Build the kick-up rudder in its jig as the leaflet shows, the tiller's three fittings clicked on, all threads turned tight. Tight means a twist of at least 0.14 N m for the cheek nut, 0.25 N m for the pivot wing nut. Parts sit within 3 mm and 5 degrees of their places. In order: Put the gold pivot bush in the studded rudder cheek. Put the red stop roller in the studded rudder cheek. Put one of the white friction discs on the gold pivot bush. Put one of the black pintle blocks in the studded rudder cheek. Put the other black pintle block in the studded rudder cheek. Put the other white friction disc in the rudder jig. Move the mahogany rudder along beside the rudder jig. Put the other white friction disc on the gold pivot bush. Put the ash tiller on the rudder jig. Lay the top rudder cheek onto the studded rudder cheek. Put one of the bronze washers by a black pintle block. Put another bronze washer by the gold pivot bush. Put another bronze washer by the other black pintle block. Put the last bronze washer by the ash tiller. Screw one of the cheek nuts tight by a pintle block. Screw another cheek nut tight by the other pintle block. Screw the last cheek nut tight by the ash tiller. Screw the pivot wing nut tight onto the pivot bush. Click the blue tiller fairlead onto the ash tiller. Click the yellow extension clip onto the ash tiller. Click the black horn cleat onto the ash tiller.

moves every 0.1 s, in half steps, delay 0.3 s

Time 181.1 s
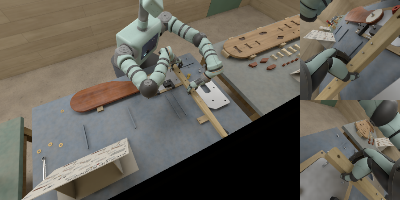C559 R540688430500600500591500542033t513515605i517561605m504561606e492640351 L562690380500600500592501540031t513484604i518440606m504440605e578652459

Rt501517497i500490498m500496498
Rt501517496m500495498
R499500503t501517497i500489498m500493498 L498498501
R498506501 L497504499
R498510501 L497506499
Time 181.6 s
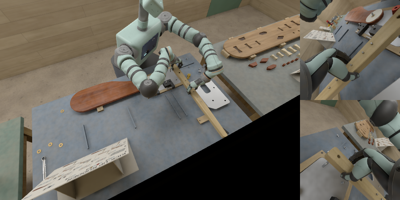C559 R540688430500600500591500542031t513517604i517560605m503561605e492640351 L562690380500600500592501540031t513484604i518440606m503440605e578652459

R499512503t501517496
R497508503
R497502503
hold
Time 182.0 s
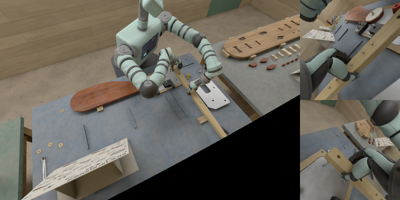C559 R540691430500600500591500542031t513517605i518560605m503560605e492642351 L561692380500600500592500540031t513484604i518440606m503440605e577653459

hold
R489500509500498500500 L491496509
R481502515 L483498516500498500500
R486504513 L489502514
R494508507 L496504506
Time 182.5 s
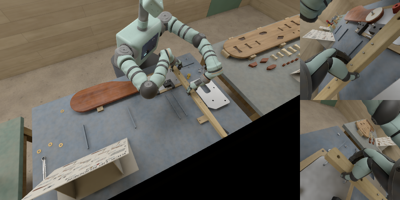C559 R539692430500600500591500542031t513517605i518560605m503560605e492642351 L561692380500600500592500540031t513484604i518440606m503440605e578653459

R497510503 L497506503
R498512501 L498508501
R499514503 L499508503
R500514504 L500508504e498500496
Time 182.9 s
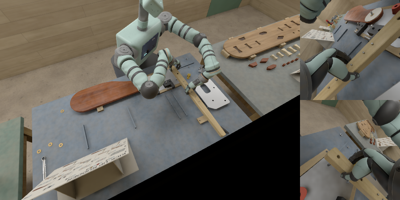C559 R537693431500600500591500542031t512516605i518560605m503560605e492644351 L559694382500600500591500541031t513484605i518440606m503440605e579655461

R500512504 L500508504
R499514503 L497506503
R499514503 L497506503
R500512504 L499506503
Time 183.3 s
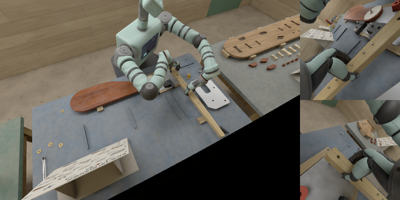C559 R537697431500600500591500542031t512516604i518559605m503560605e492647351 L559697381500600500591500541031t513484605i518440606m503440605e579656461

R500504504 L499502503
hold
L500496504
hold
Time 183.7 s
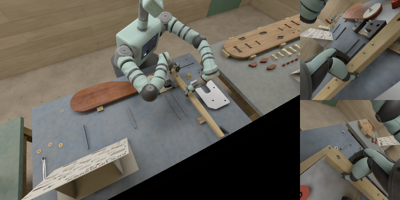C559 R537700431500600500591500542031t512516605i518559605m503560605e492650351 L559699381499600500591501541031t513484605i518440606m503440605e579657461

hold
hold
R497500503500498500500
Rt503518496 L498496505t501483496
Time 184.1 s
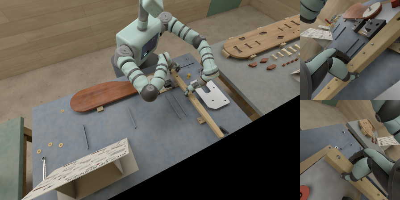C559 R537700431500600500591500542031t512516604i518559605m503560605e492650351 L559700381500600500591501541031t513484605i518440606m503440605e579657461

R498502505 L498502505
R498506505 L497506503
R497508503 L497506503
R497512503 L500508504
R500510504 L500508504
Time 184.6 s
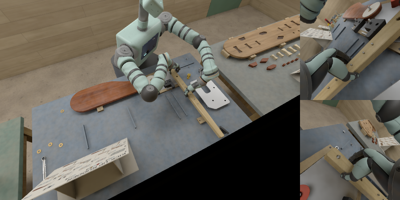C559 R537701431500600500590500543031t513516605i518559605m503560605e492651351 L559701382499600500591501541031t513484604i518440606m503440605e579658461

R500508504 L499508503
R499504503
hold
hold
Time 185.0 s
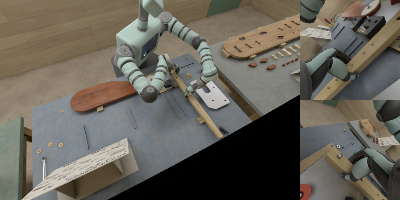C559 R537704431500600500590500543031t513516605i518559605m503560605e492653351 L559704382499600500591501541031t513484604i518440606m503440605e578660461

Rt501509499i500495499m500497500 L497498503t500491499i500506499m500504499
Rt500501500i499500500m500499500 Lt500501500i500501500m500501500
Rt500499500i500501500m500501500 Li500499500m500499500
Rt500499500i500502500m500502500 Lt500501500i500498500m500498500
Rt500498500i500502500m500503500 Lt500501500i500497500m500497500
Rt500498500i500503500m500503500 Lt500502500i500497500m500497500
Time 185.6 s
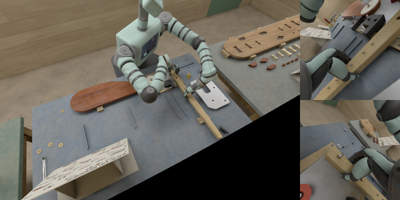C559 R537704431500600500590500543034t513514605i517561606m503561606e492654351 L559704382500600500591501541034t513486605i518439606m503439606e578660461

Rt500492500i500509500m500509500 Lt500508500i500491500m500492500
Rt500492500i500510500m500509500 Li500491500m500491500
Rt500495500
Lt500502500
hold
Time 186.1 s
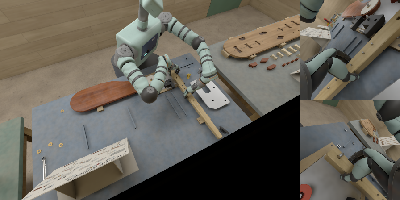C559 R537704431500600500590500543044t513510605i517567606m503567606e492654351 L559704382500600500591501541044t513490605i518433606m503434606e578660461

hold
R497490503 L499490503
R497480503 L499478503
R499468503 L499466503
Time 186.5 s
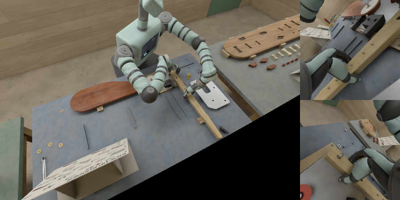C559 R537704431500600500590500543053t513506605i517572606m503572606e492654351 L559704382500600500591501541053t513494605i518428606m503428606e578660461

R499456503 L499456503
R499448503 L499448503
R499444503 L499444503
R499456503 L499454503
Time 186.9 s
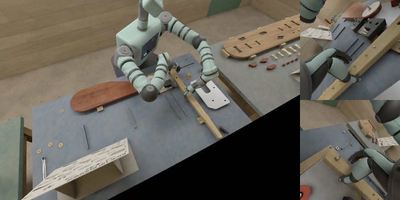C559 R537698431500600500590500543053t513506605i517572606m503572606e492648351 L559698382500600500591500541053t513494605i518428606m503428606e579657461

R499476503 L499476503
L499492503
hold
hold
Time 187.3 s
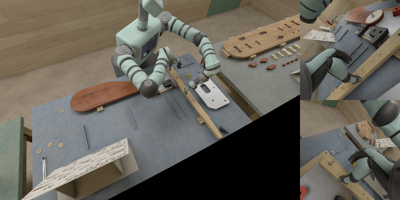C559 R537689431500600500590500543053t513506605i517572606m503572606e492640351 L559690382500600500591500541053t513494605i518428606m503428606e579652461

hold
R504496476t500497500i500503500m500503500 L514496522503488497500t500498500i500501500m500503500
R513496446499500498500t500491500i500509500m500509500 L535498543503476492500t500492500i500507500m500509500
R521496425501500497500t500488500i500511500m500512500 L551500558505466491500t500489500i500511500m500512500e549486570
R524498412503500497500i500509500 L559500567507460490500t500489500i500511500m500513500
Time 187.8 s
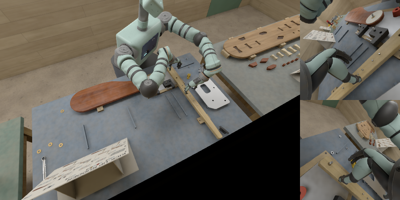C559 R537689431500600500590500543053t513506605i517572606m503572606e490640350 L560690382500600500591500542053t513494605i518428606m503428606e581652463

R530496407500502496500 L564498572508458490500t500490500i500512500m500513500
R537496408500502496500 L564498572509458491500t500489500i500507500m500506500
R549496414500500496500 L565500571512460492500t500494499i500507499m500505499
R558496421500500496500 L565500571512460492500t500495499i500505499
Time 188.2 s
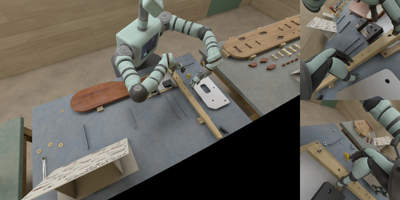C559 R543689413502600502590497543076t513495605i517584606m503583606e474642343 L572690395507600505575491565030t513483605i518439606m503441606e592648481

R570496433500500496500 L565500569512458492500t500499499
R582496449500502496500 L561500567513460494500t500495499i499505499m500503499
R591496474500502496500 L548508553511468495500t500498500i500501500m500501500
R598494497500500496500 L533512538507476497500t500497499i500502499
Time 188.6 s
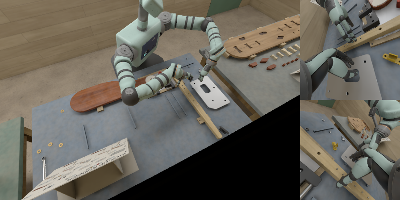C559 R555689394505600503590494543078t513494605i517584606m503584606e471645342 L587691412510598516550481584015t513475604i518447605m503447605e596643498

R599494514501500493500 L516508521504486498500t500501501i500498501
R598496526 Lt500498500i500501500m500501500
R597496529499502494500 Lt500492498i500505499m500503499
R595500529499502494500 Lt500501500i500499500m500499500
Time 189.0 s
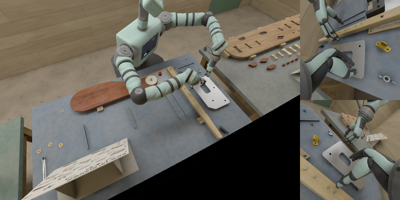C559 R579688390508600505590491542077t513494605i517584606m503584606e487648348 L597693422508597524529474592010t513472604i518450604m503449605e597642505

R590510529499500494500
R578524526501500493500 Lm500498501
R550534519
R520538511
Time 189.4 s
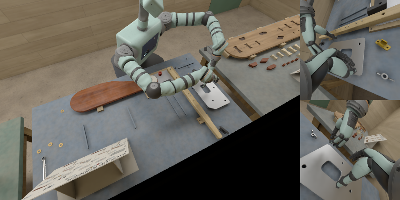C559 R598689394510599506590489542077t513494605i517584606m503584606e505652361 L597693422508597525529474592006t513469603i518451604m503450605e597642505

R503524507498502496500
hold
R497498503
hold
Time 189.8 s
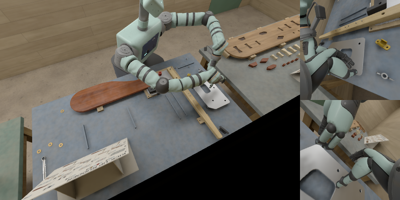C559 R607697397512599506590486542077t513494605i517584606m503584606e510657367 L597693423508597524529474592012t513473604i518448605m503448605e597642505

hold
hold
hold
hold
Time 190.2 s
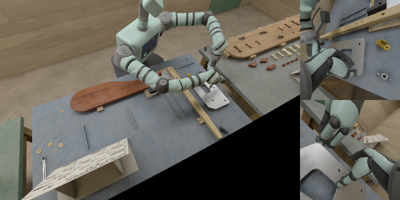C559 R608697398513599506590486541077t513494605i517584606m503584606e510657367 L597693422508597524529474592012t513473604i518448605m503448605e597642505

hold
R495496498 L497496499
hold
R496496500 L497498497
L497498499
hold
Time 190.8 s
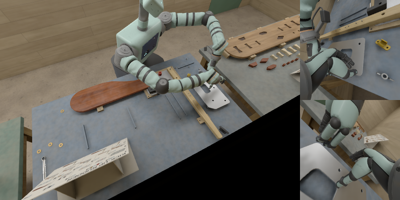C559 R607697397513599506590486541077t513494605i517584606m503584606e510657367 L597693422508597524529474592012t513473604i518448605m503448605e597642505

R496498502 L498498501
R496512500 L497512499
R495526498 L496526500501500502500
R495530498 L497530499
R496526500502500499500 L497526499
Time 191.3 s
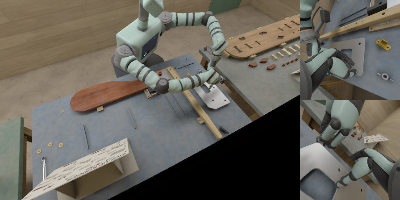C559 R607698397513599506590486541077t513494605i517584606m503584606e510658367 L597694422508597524529474592012t513473604i518448605m503448605e597643505

R496520500 L498520501
R496514502 L498514501
R496510502 L496512502
R496510500 L496510502
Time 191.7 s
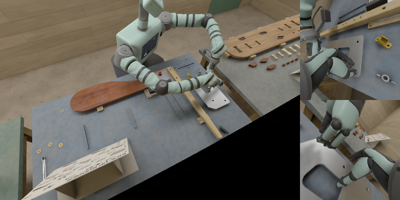C559 R607705397513599507590485541077t513494605i517584606m503584606e509662367 L596700422507597525529474592012t513473604i518448605m503448605e597646504

L497506499
L497500499
hold
hold
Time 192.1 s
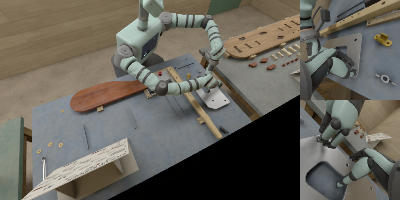C559 R607707397513599506590485541077t513494605i517584606m503584606e509663368 L596704422507597525529474592012t513473604i518449605m503448605e597648504

Rt500504500i500496500m500496500
Li500499501
Rt500504500m500496500
Rt500505500i500497500m500496500
Rt500505500i500497500m500496500
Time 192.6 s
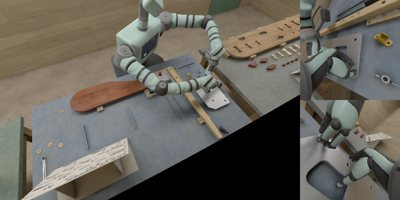C559 R607707397513599506590486541073t513496605i517581606m503581606e509663368 L596704422507597525529474592012t513473604i518449605m503448605e597648504

Rt500505500i500497500m500496500
Rt500505500i500497500m500495500 Li500498500
Rt500506500m500500499
Rt500506500i500502499
Rt500506500m500501500
